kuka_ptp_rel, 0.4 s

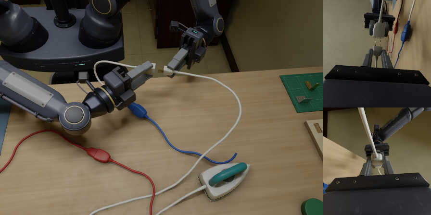R joints -16 79 38 56 39 68 -17, 408 301 905, -58 81 1, 1 -1 100, 29. L joints 63 18 5 113 74 86 -57, 409 368 905, 75 -66 1, 1 0 -100, 23. Torso joints 345. Camera 816 260 1400, -50 11 -86, 13 99 5

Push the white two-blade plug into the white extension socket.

R: GRIP(0.0)
L: PTP_REL {A1 -0.20, A2 -0.33, A3 0.22, A4 1.07, A5 0.50, A6 -0.21, A7 -1.09}
L: GRIP(0.0)
